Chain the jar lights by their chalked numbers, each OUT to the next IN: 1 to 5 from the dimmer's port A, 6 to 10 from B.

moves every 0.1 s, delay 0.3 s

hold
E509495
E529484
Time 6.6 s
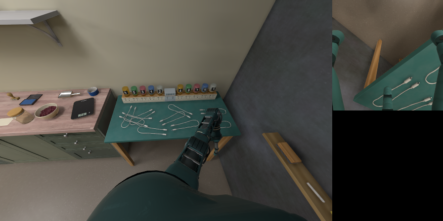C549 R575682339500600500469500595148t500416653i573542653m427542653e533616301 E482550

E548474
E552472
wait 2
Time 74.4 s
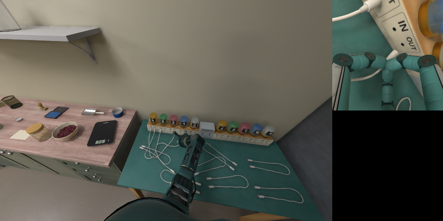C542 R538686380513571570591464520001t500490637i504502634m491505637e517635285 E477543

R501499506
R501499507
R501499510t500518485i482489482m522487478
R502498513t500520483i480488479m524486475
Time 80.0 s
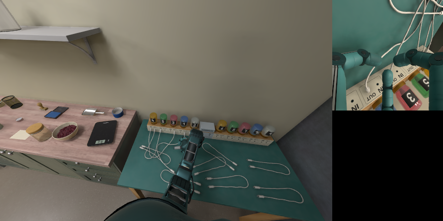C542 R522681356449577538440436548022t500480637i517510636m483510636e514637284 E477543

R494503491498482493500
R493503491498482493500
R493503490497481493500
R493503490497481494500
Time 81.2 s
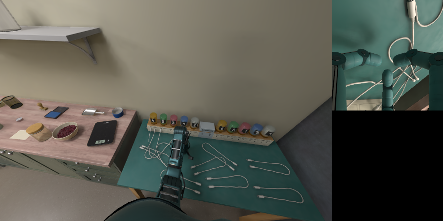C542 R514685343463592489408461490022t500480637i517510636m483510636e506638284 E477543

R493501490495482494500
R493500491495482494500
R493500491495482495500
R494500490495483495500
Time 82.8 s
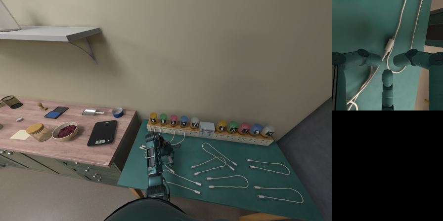C542 R507685328528584453448472419022t500480637i517510636m483510636e491642276 E477543

hold
hold
hold
R500500501501503501500
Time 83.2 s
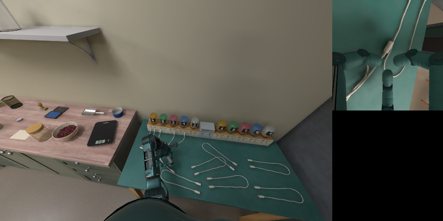C542 R507686327536581454456471415022t500480637i517510636m483510636e491643275 E477543

R500500501503505501500
R500500502505508502500
R500500502507511502500
R500500502509514503500
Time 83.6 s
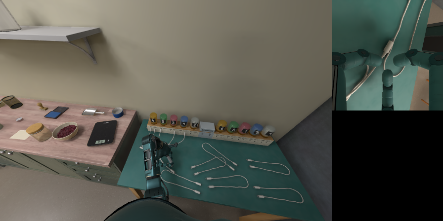C542 R506686328534582454453472416022t500480637i517510636m483510636e491642275 E477543

R500501502510516503500
R500501503510517503500
R500500504510517503500
R500500503510517503500
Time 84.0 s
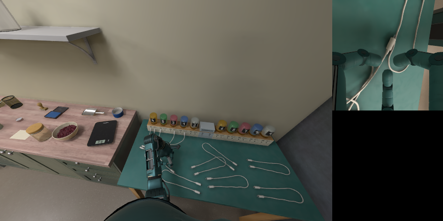C542 R506686329522589459439480423022t500480637i517510636m483510636e492643274 E477543

R500500503510517503500
R500501503510516503500
R500501503510516504500
R500501503510517504500
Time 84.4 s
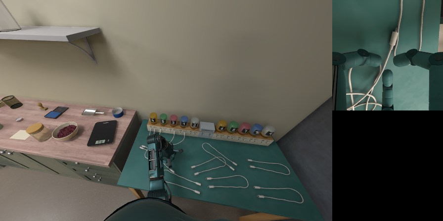C542 R506686330509595469422487438022t500480637i517510636m483510636e494643273 E477543

R500500503510517503500
R500500503509516503500
R500500503509517503500
R500500503510517504500
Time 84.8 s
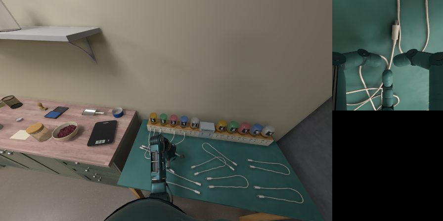C542 R505687332498598482410491457022t500480637i517510636m483510636e495644271 E477543

R500500503510517503500
R500500502509516503500
R500500502509517504500
R500500503510517504500
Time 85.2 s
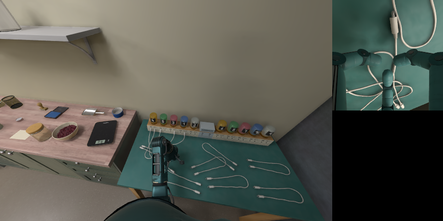C542 R505687334491600498403490479022t500480637i517510636m483510636e496645268 E477543

R499500503510517504500
R499500502509517503500
R500499502509517504500
R500499502509516504500
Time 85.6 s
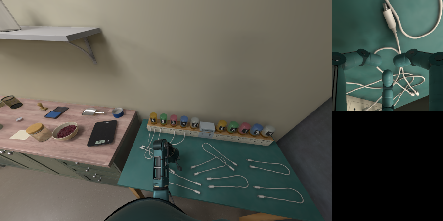C542 R505687336487598517401486504022t500480637i517510636m483510636e496646264 E477543

R500499502509517504500
R499499502509517504500
R499499502509517504500
R500498502509517504500
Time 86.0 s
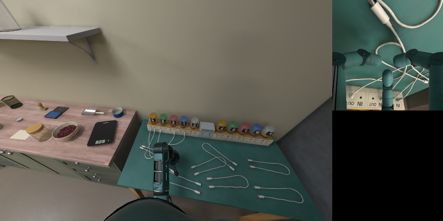C542 R505686337488594533406478526022t500480637i517510636m483510636e496647260 E477543

R500498502509517504500
R500498502509517504500
R500498501509517504500
R500498501508517504500
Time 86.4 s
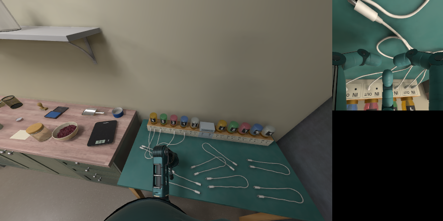C542 R505685338491589546415470542022t500480637i517510636m483510636e496648256 E477543

R500498501508517504500
R500497501509517505500
R500497500509517505500
R500497500509517504500
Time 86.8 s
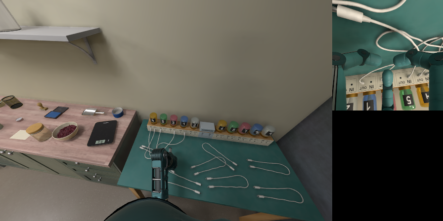C542 R505684339500582557429459558022t500480637i517510636m483510636e496648253 E477543

R500497500509517504500
R500497500508517505500
R500497500508517505500
R500497500508517505500
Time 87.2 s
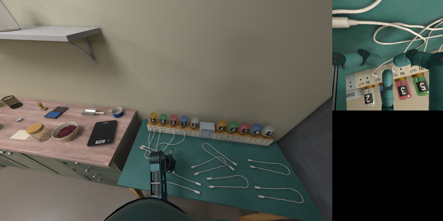C542 R505683339510574566448447567022t500480637i517510636m483510636e496648249 E477543

R500497500509517505500
R500497499509517505500
R500497499508517505500
R500497499508517505500
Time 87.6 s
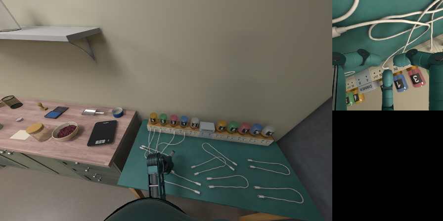C542 R506681339522567571469436570022t500480637i517510636m483510636e496648248 E477543

R500497499508517505500
R500498498508517506500
R500497498508517506500
R500497497508517505500
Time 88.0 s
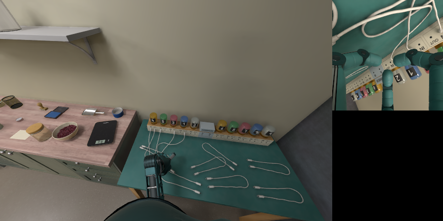C542 R506680339535560572491426567022t500480637i517510636m483510636e496648247 E477543

R499497498508517505500
R499498498508517506500
R499498498508517506500
R500499497508518506500
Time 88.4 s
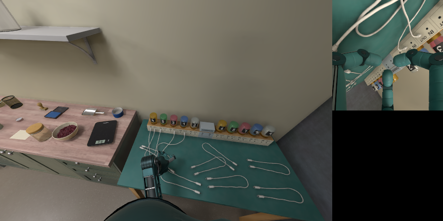C542 R506679338548555568513419557022t500480637i517510636m483510636e496648247 E477543

R500499497508517506500
R500499497508517506500
R499499497508517505500
R499500497508517505500
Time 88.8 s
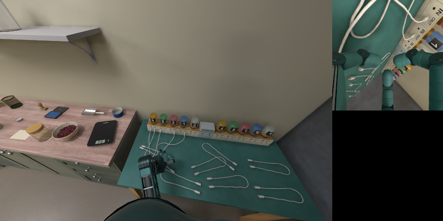C542 R507678337560553560533415542022t500480637i517510636m483510636e496648248 E477543

R499500497508517506500
R499500496508517506500
R499500496508517506500
R499501496508517506500
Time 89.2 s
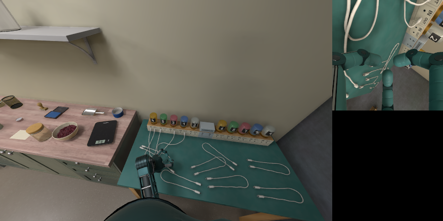C542 R507678335570551550547415522022t500480637i517510636m483510636e495648249 E477543

R499501497508517506500
R499501496507517506500
R499501496507517506500
R499502497508517506500
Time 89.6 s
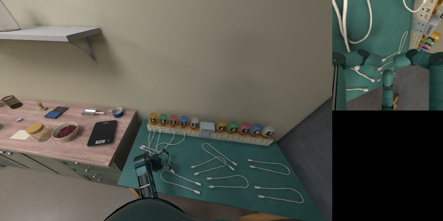C542 R506678333576552538557418499022t500480637i517510636m483510636e494648251 E477543

R499502497508517506500
R499502496508517506500
R499502496508517506500
R500503496508517506500
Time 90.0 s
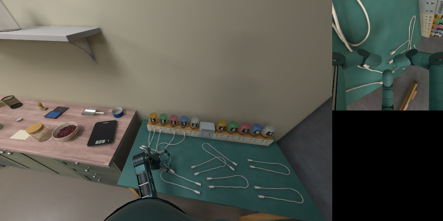C542 R506679331579556524561424475022t500480637i517510636m483510636e493648253 E477543

R500503497508517506500
R499503497508517506500
R499502497508517506500
R499503497508517506500
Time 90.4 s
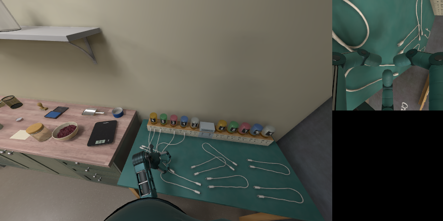C542 R506680329579561511558434452022t500480637i517510636m483510636e493648254 E477543

R500503497507517506500
R500503497507517506500
R500503497508517506500
R500504497508517506500
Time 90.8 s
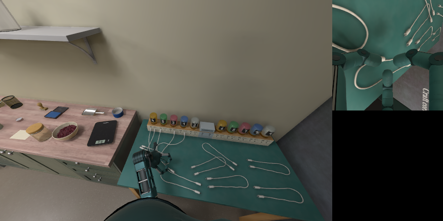C542 R505682328574567499548445432022t500480637i517510636m483510636e493648255 E477543

R500504497508517505500
R500504498508517505500
R500503499507516505500
R501502499505510504500
